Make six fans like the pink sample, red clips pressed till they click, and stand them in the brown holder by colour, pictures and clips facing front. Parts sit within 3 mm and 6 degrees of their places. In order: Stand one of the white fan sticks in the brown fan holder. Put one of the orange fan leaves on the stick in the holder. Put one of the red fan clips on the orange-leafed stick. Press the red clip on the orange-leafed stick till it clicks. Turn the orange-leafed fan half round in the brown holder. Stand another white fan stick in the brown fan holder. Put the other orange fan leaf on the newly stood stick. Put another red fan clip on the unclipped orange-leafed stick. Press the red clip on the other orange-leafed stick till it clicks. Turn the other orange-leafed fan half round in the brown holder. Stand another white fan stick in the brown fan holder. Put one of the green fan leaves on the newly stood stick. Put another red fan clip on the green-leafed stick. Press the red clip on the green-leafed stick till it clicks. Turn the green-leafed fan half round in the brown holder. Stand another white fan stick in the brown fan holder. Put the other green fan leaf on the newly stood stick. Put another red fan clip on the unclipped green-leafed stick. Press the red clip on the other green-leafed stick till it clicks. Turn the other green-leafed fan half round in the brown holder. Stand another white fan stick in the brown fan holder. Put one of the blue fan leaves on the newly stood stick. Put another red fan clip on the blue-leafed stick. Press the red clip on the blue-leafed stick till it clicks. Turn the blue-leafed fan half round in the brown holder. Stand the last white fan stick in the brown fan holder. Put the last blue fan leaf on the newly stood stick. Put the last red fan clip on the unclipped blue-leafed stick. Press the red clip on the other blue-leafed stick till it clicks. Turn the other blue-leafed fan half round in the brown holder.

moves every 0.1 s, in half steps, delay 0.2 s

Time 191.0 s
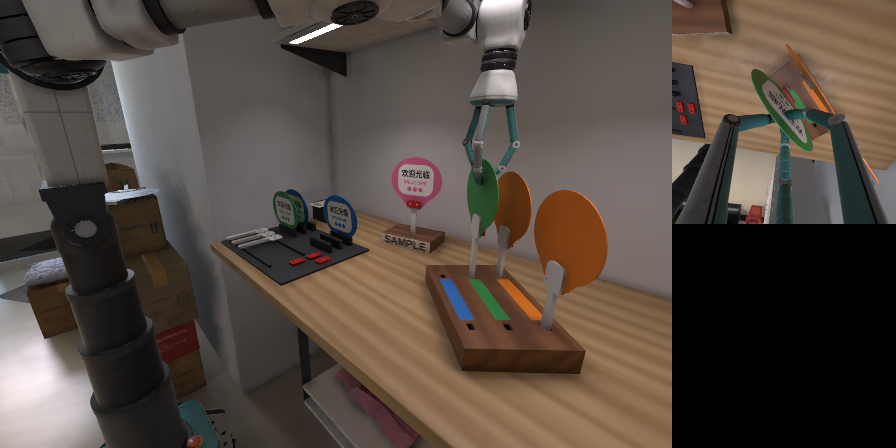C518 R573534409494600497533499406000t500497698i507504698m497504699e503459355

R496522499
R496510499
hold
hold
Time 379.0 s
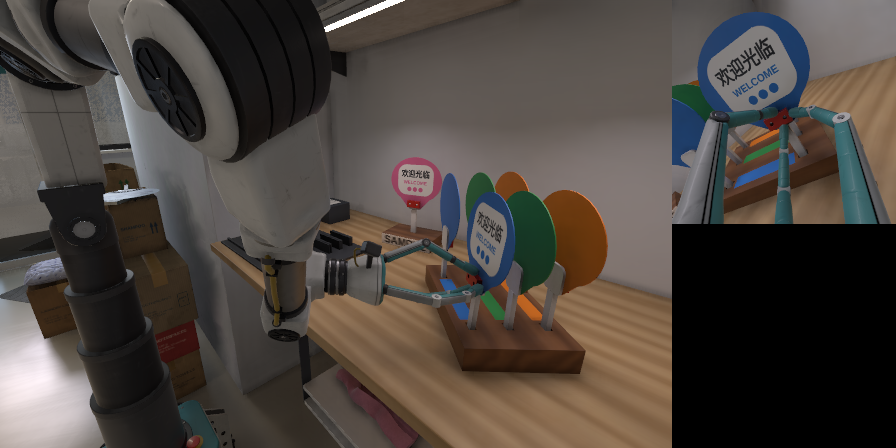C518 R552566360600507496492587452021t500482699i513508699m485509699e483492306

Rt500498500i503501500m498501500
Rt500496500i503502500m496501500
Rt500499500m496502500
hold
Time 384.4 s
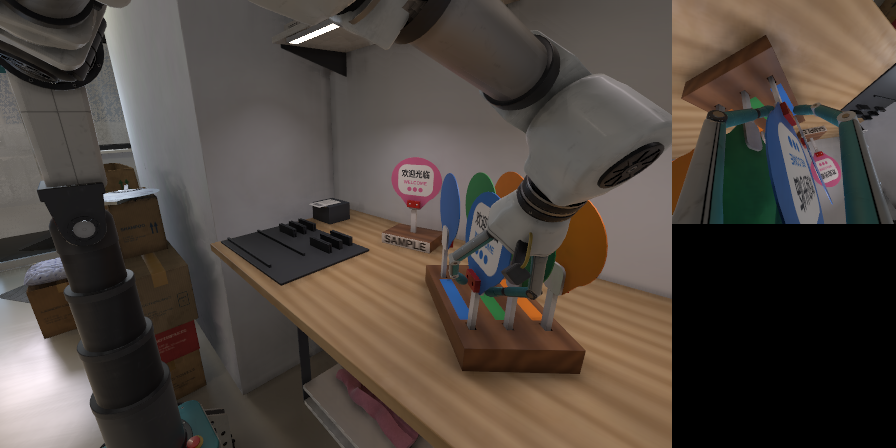C518 R556566362500579561449447568031t500478700i519511700m481511700e474470292

Rt500505500i499499500m504497500
Rt500505500m505497500
Rt500501500m506498500
Rt500499500m506498500
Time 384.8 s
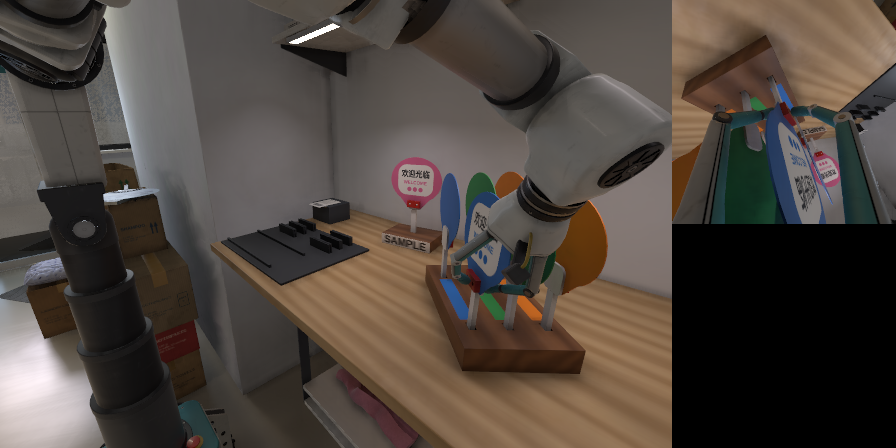C518 R556566362500579561449447568021t500485700i516509700m485508700e474470292

Rm506497499
Rm507497499
hold
Rm506498499
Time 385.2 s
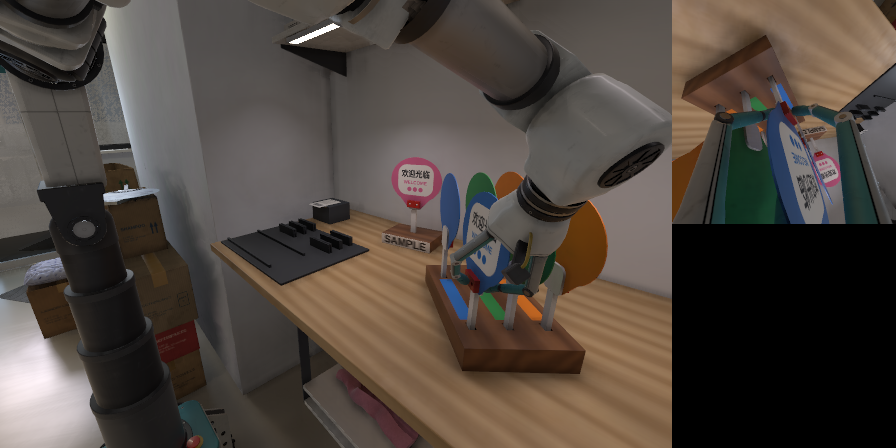C518 R556566362500579561449447568018t500485700i517510700m489505700e474470292

Rm507498499
Rt500511496i485492495m514494494
Rt500526489i466481484m532483482
Rt500538481i449471470m547475467
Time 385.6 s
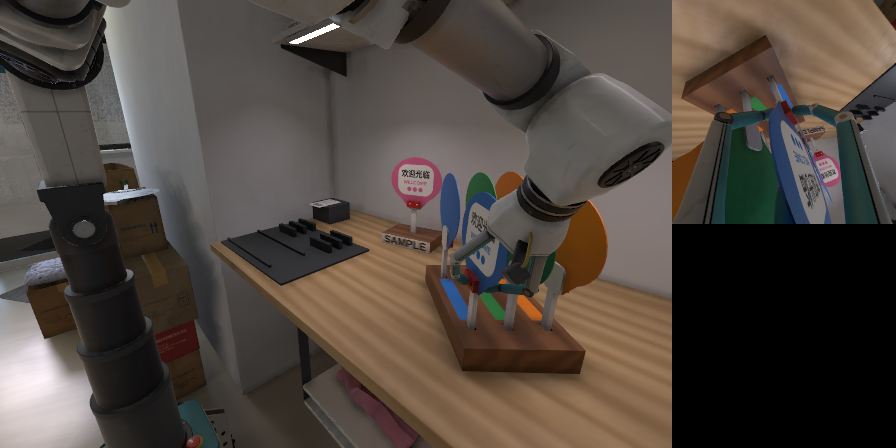C518 R556566362500579561449447568016t500486700i518510700m493502700e474470292

Rt500536481i446470466m549476466
Ri449469467m548476466
hold
hold
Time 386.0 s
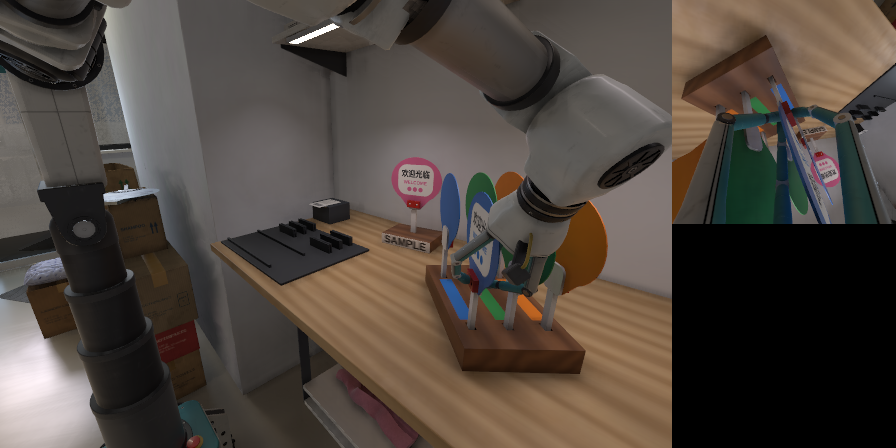C518 R556566362500579561449447568006t500494696i514510699m496498698e474470292

hold
R496496499500502500500t500524489i463477481m535483479
R494496500500504500500t500507497i489493496m511495495
R494496500500506500500t500499500i501500500m499500500
R492496503500508500500t500499500i501501500m499500500
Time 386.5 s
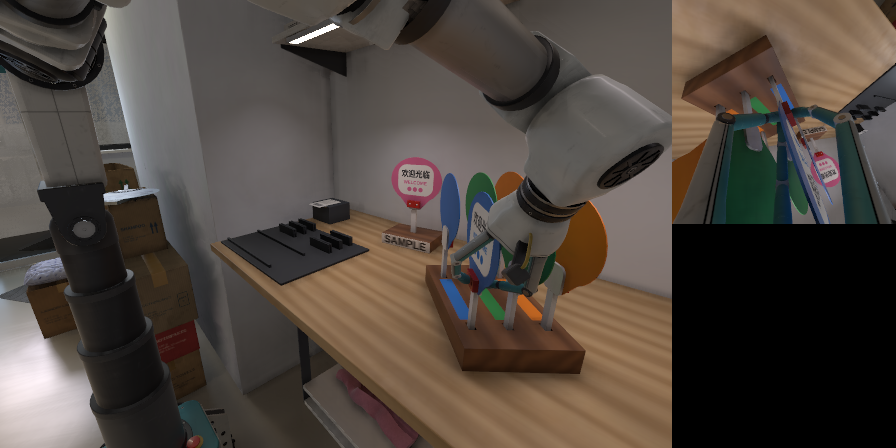C518 R556566362500579561450447568006t500494696i514510699m495498698e474470292

R492496503500508500500t500499500i501501500m499501500
R494496502500508500500t500498500i500501500m499501500
Rt500493501i504502500m494504500
R494494502498504501500t500487502i506503499m488509500
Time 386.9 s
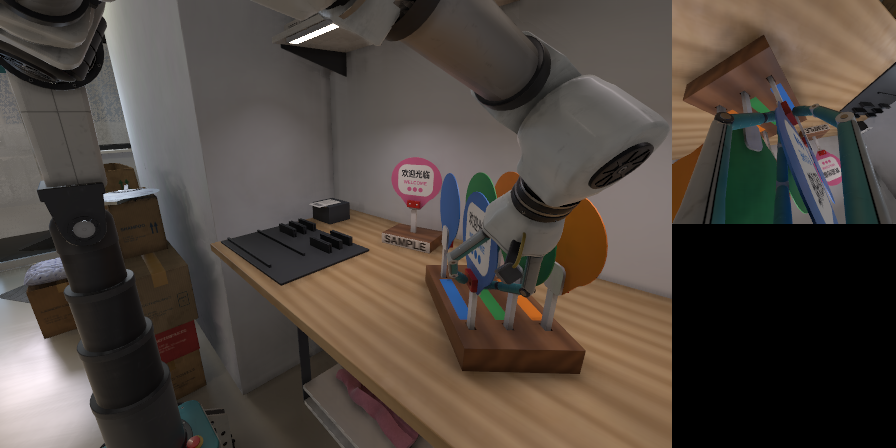C518 R555566363502579561452447570012t500491696i518511700m493500699e473470291

R495482504490502501500t500487503m489509501
R496464506477502501500t500494502i501500500m493507501
R495440510463500502500t500499501i498498501
R496420514450500502500t500502500i499499500m503500500
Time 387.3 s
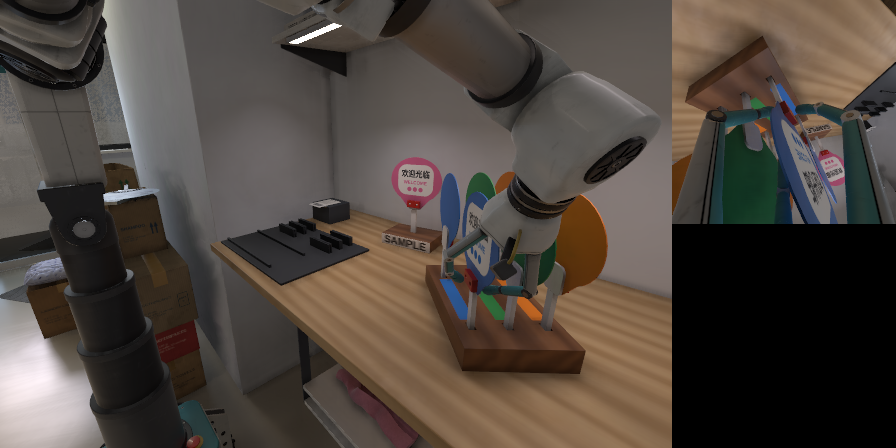C518 R555565363503581559454449572034t500478699i523514699m482509699e473469290

R497410516440500503500t500505500i495497500m504498500
R501406515437502502500i495497500m504498500
R500408513437502502500t500505500i492495500m504498500
R500414513442502502500t500504500i496497500
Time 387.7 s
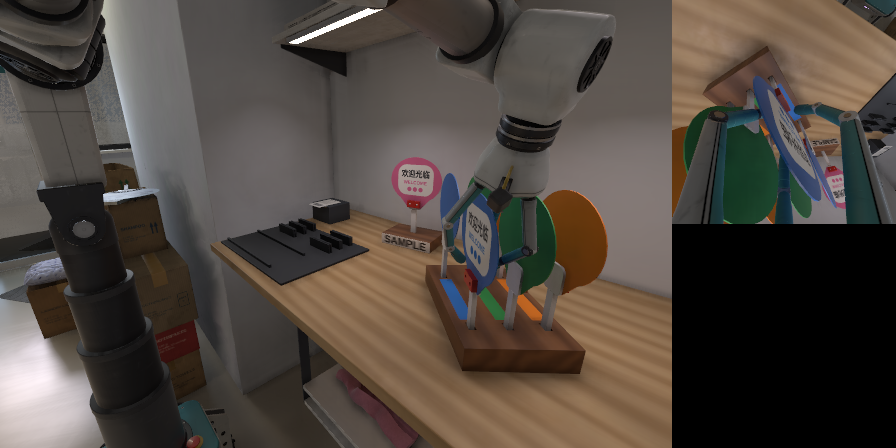C518 R554554363501593536454468583027t500481699i520511699m484509699e473468291

R499430511452500501500t500501500i499499500m501500500
R499448509463500502500t500506499i493496498m507496498
R497468505t500501500i498499500m500499500
Rt500504499i495497499m505497499
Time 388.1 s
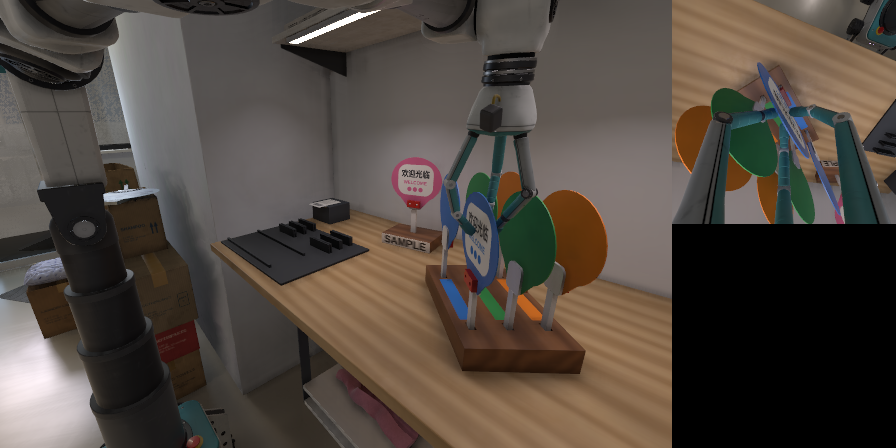C518 R555543363500600507455493589018t500485699i515508699m487508699e481472299

Rt500500501i500501501m499500501
R496496499t500503501i497499501m503499501
Rt500503501i497499501m503499501
Rt500505500i496497500m504498500
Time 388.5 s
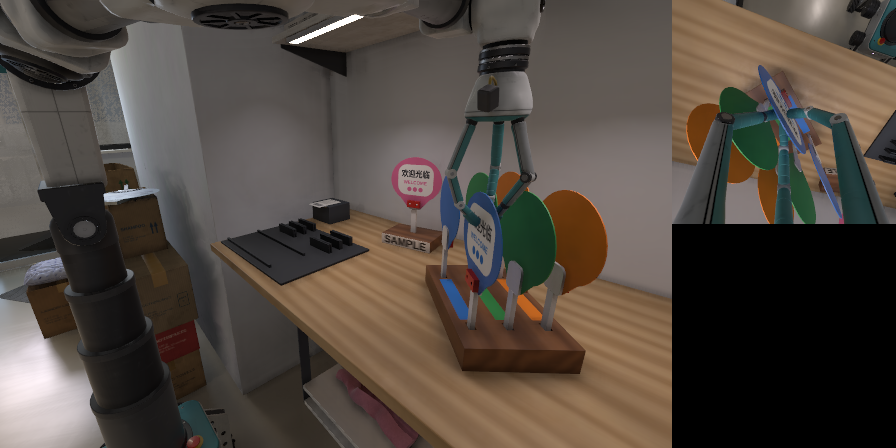C518 R555540363500600501455499589010t500488699i510506699m491505699e484473303

Rt500506500i495497500m504497500
Rt500506500i499499500m505497500
Rt500503499i495497498m504498499
Rt500509495i486491493m512493494
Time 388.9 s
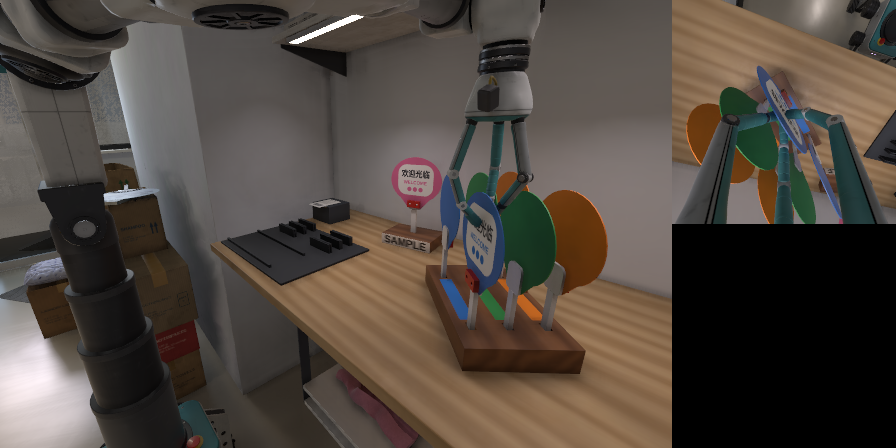C518 R555540363500600501455499589002t500494700i507504700m494503700e484473303

Rt500516492i478487489m520488489
Rt500519491i476486487m523487487
Ri476486488m523487488
hold
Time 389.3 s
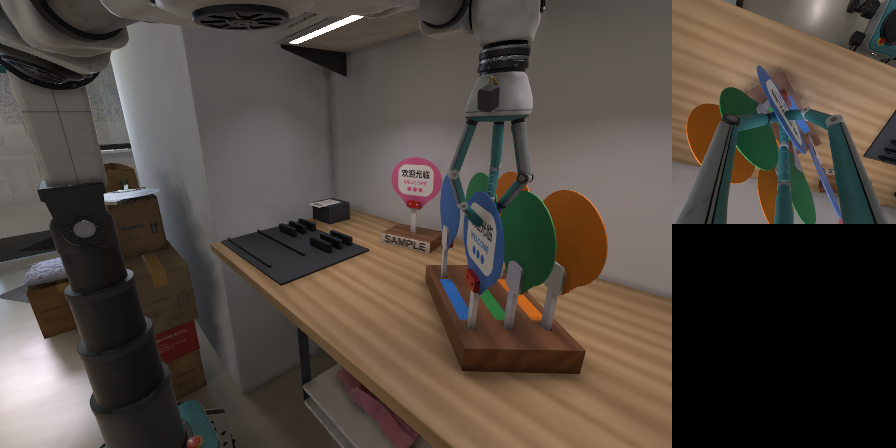C518 R555540363500600501455499589000t500495699i506504699m496502699e484473303

hold
R496476501
R496456501
R496436501
R496432501500502500500
R496446499500514500500
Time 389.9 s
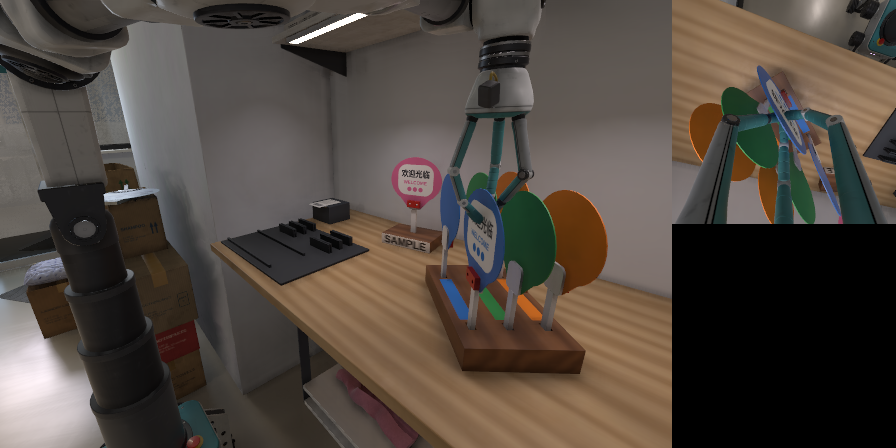C518 R555538363500600500455499589000t500496698i506504699m496502699e484473303

R494466500498530501500
R487482500498556501500
R481490500500580500500
R471494501500602500500
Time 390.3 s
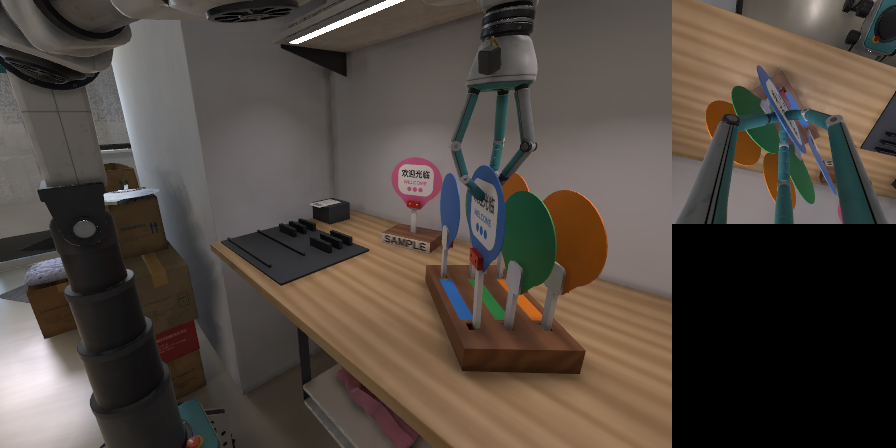C518 R555530363500600500460499592000t500496698i506504699m496502699e485472304

R462496500500616500500
R456496502500624500500
R454496503500628500500
R456496502501630502500
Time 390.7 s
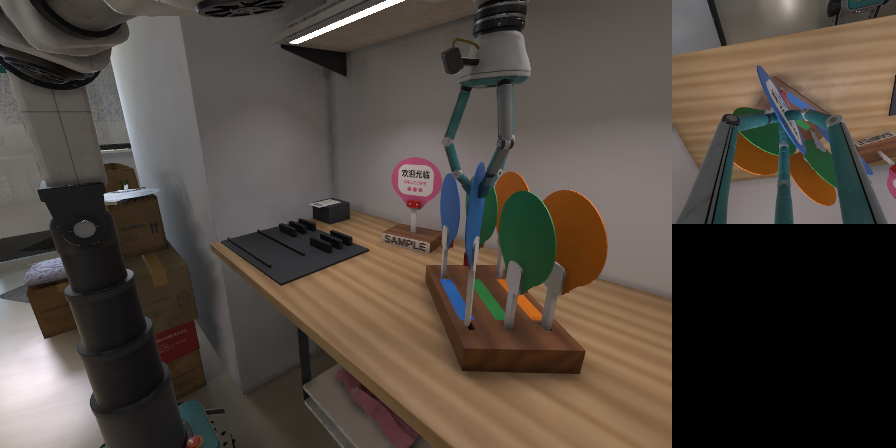C518 R552529363500600500508500600000t500496698i506504699m496502699e483472302

R463496502501630502500
R477498499501630502500
R490498501501630502500
R504498501500630500500
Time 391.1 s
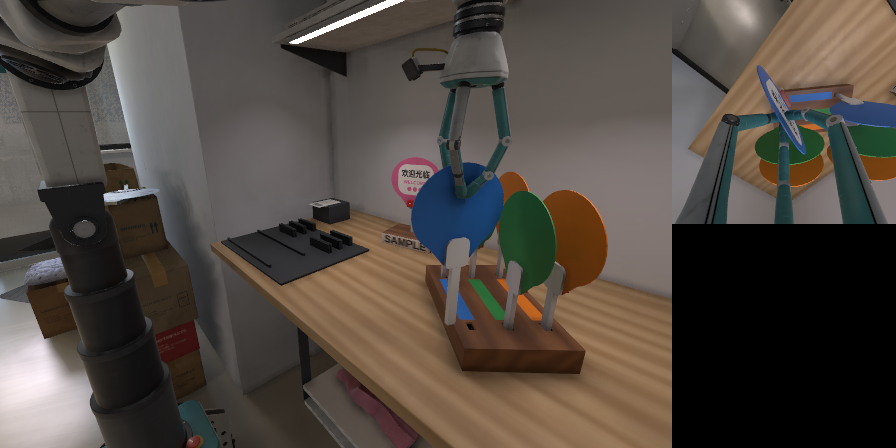C518 R545529363500600500570500572000t500496698i506504699m496502699e481470299

R517496501500630500500
R529496499500630500500e516502516
R535496499500628500500e520504521
R537496498500626500500e520502521
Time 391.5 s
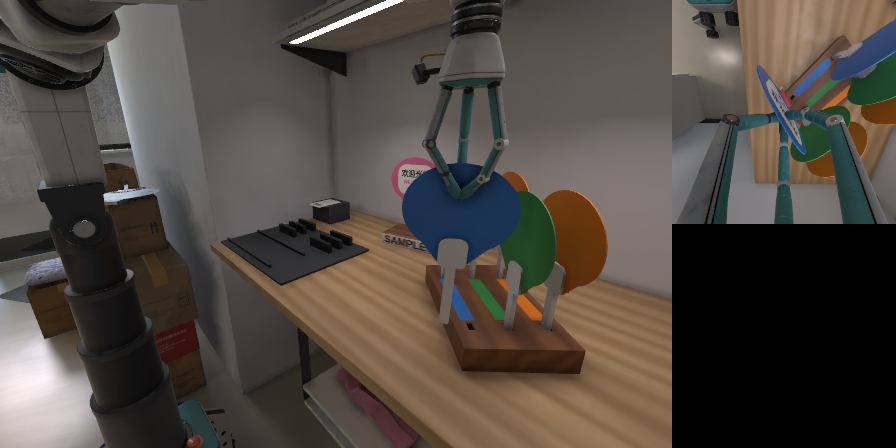C518 R545529363500600500600500509000t500496698i506504699m496502699e481471299

R532498500500622500500
R523496501499610498500
R515496501499594498500
R507496502499572498500
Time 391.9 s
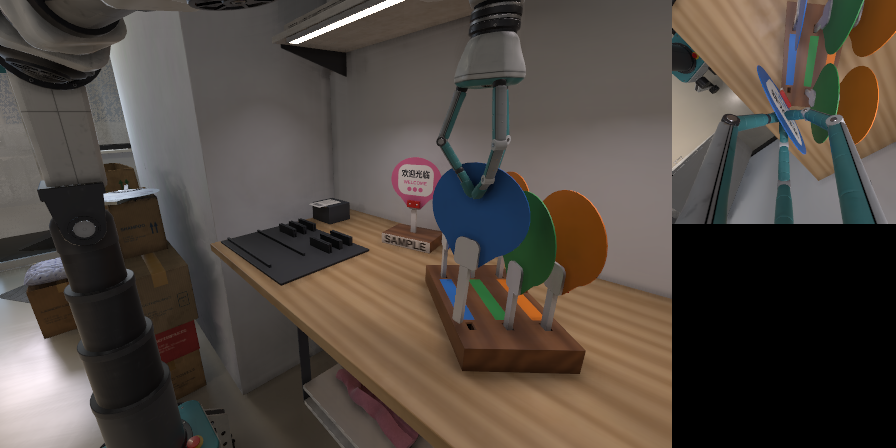C518 R551529363499600501583501444000t500496698i506504699m496502699e483471302

R503496501500550500500
R500496500500530500500
hold
hold
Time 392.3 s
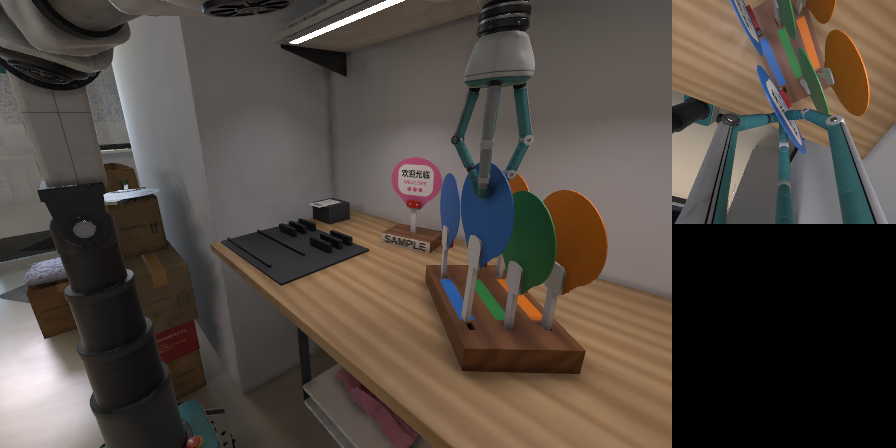C518 R554529363500600500550500414000t500496698i506504699m496502699e484472303

hold
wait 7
R497502503495496497500
R498508507492494496500
R496516508492494496500
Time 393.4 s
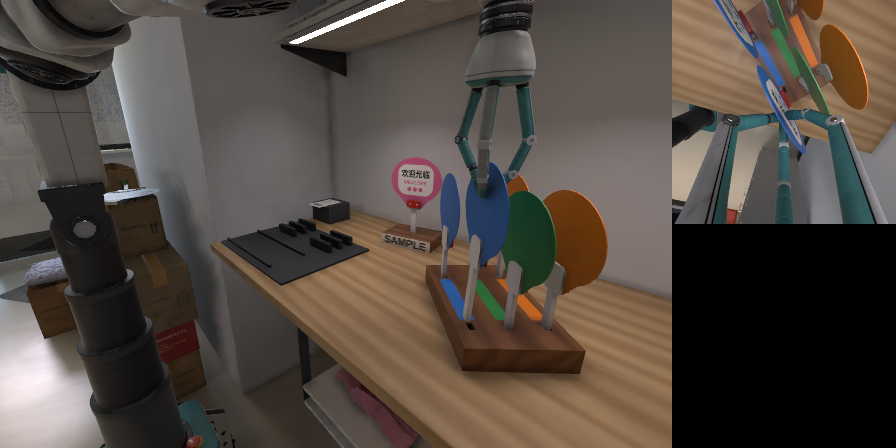C518 R554529363500600500545500411000t500496698i506504699m496502699e484472304

R497520505
R496524501
R496526499499500498500
R496532499
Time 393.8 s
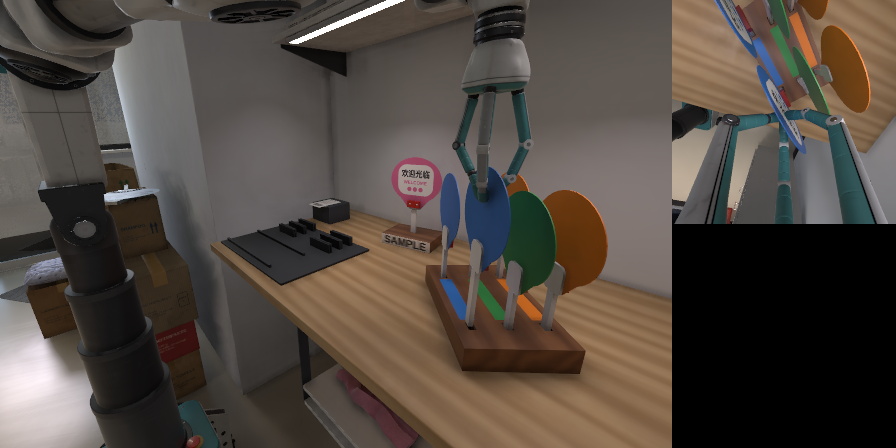C518 R554531363501600497547497412000t500496698i506504699m496502699e485472305

R496534501
R496532501
R496528501
hold
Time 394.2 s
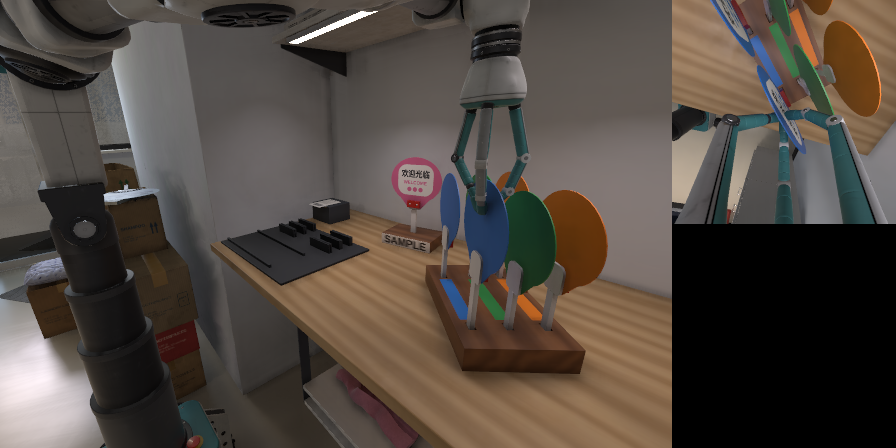C518 R554536363502600497547496412000t500496698i506504699m496502699e485473304

R497508499
hold
hold
hold
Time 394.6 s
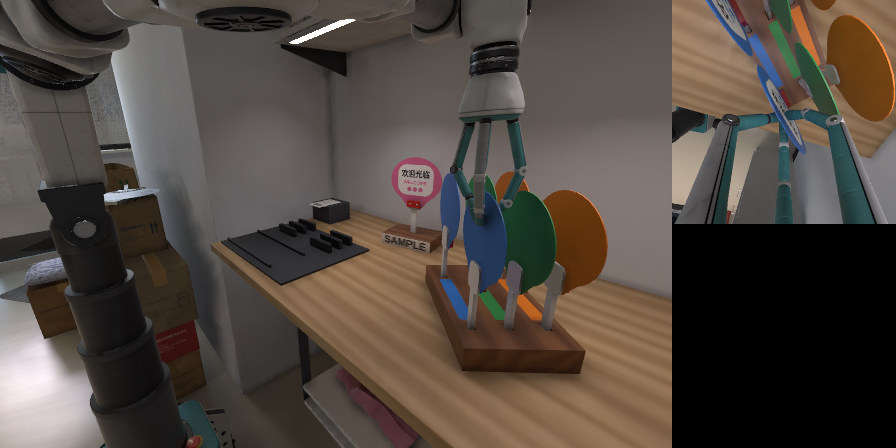C518 R554540363502600497547496412000t500496698i506504699m496502699e484474304

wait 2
R496496501500502500500t500509497i488493495m512493495
R496496501500504500500t500500501i500500501m500500501
Rt500499500i501500500m499500500
R496498501500504500500t500499499i501501499m499501499
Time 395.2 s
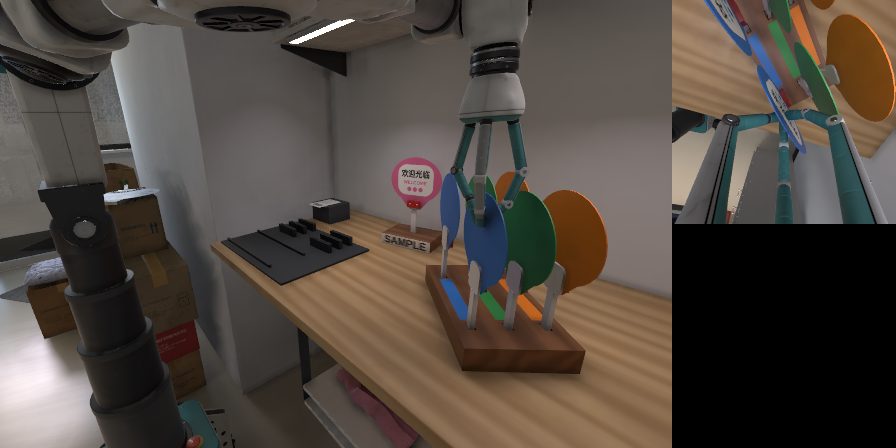C518 R555540363502600497547496412000t500495699i506504699m496502699e484474304

Rt500498499i501501499m499501499
Rt500498500i501501500m498501500
Rt500492500i507504500m493504500
Rt500492501i506503500m493504500
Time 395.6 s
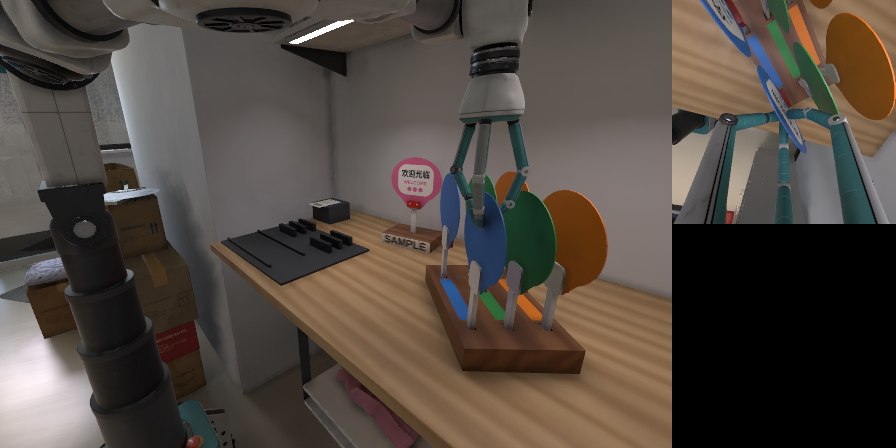C518 R555540363502600497545496411004t500493698i508505699m494504699e485474304

Ri504502500
Rt500497501
hold
hold
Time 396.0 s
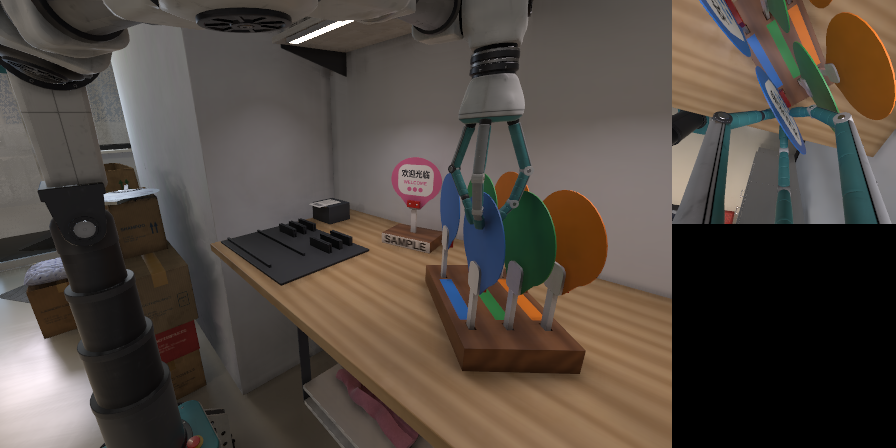C518 R555540363502600497545496411019t500485699i514508699m487507699e485474304

R496478501t500496500i503502500m496502500
R496456501
R497428503i503501500
R495408504t500498500i502501500m498502500
R495392504t500493500i507503500m494504500
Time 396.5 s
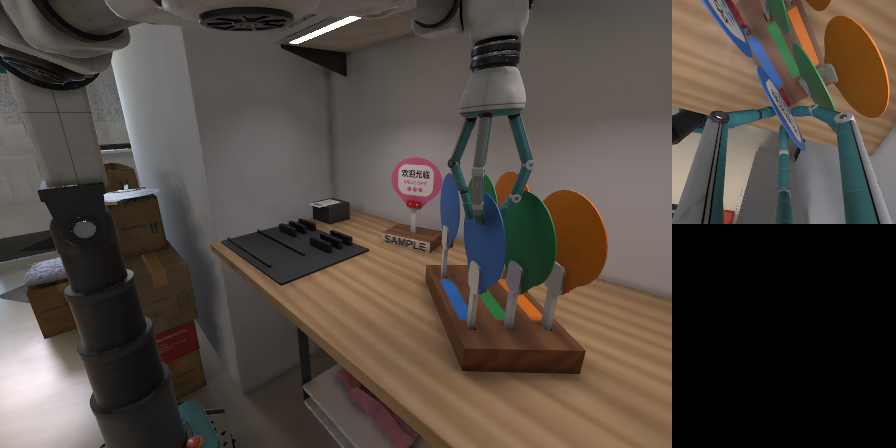C518 R555537363502600497545496411026t500480700i517510699m483509699e485474304

R494380502t500488500i511506500m489506500
R496382501t500484500i514508500m486508500
R496390501t500485500i513508500m487508500e518482523
R496412499
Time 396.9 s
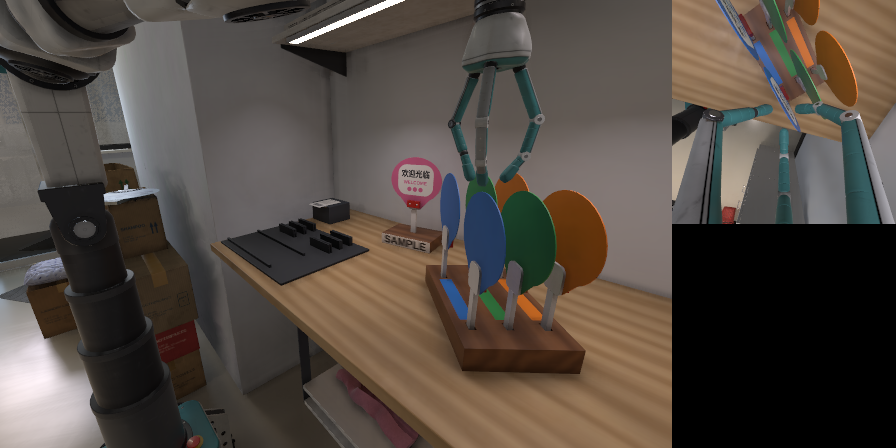C518 R554521364502600497545496411045t500471700i525514700m475514699e486472306

R496436499t500496500
R496460499
hold
hold
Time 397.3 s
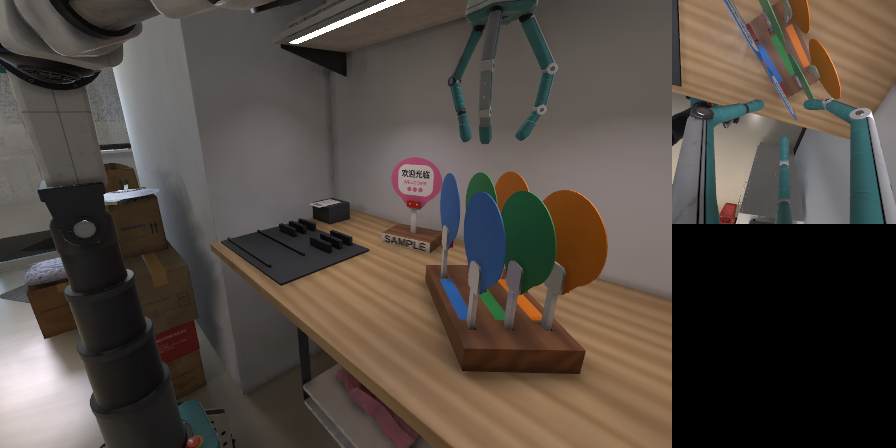C518 R554508364502600497545496411070t500459700i535521699m465521699e488469309

hold
hold
hold
hold
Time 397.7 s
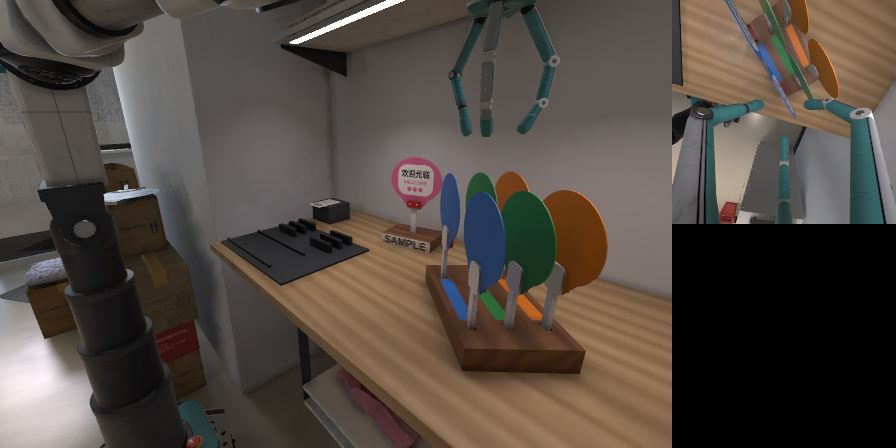C518 R554506364502600497545496411070t500459700i536521699m465521699e489469310

hold
hold
hold
hold
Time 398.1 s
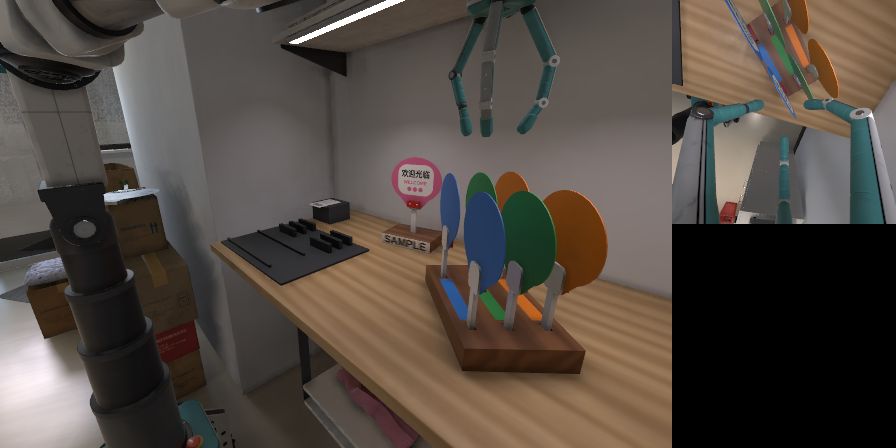C518 R554506364502600497545496411070t500459700i536521699m465521699e489469310

hold
hold
hold
hold
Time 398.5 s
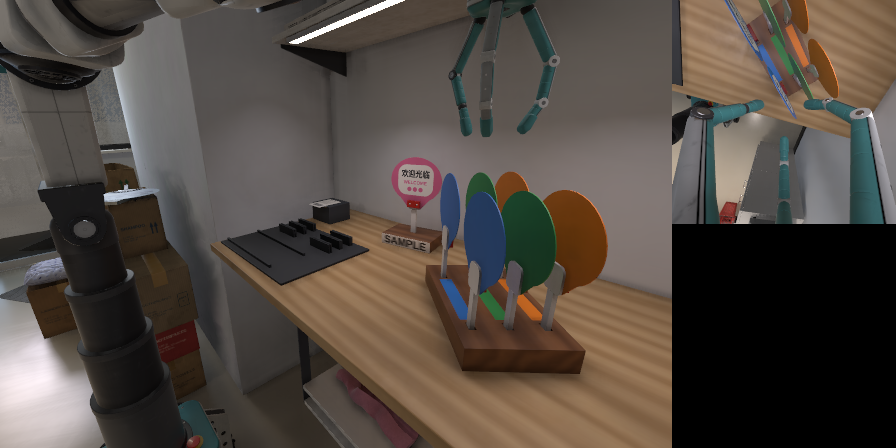C518 R554506364502600497545496411070t500459700i536521699m465521699e489469310

done
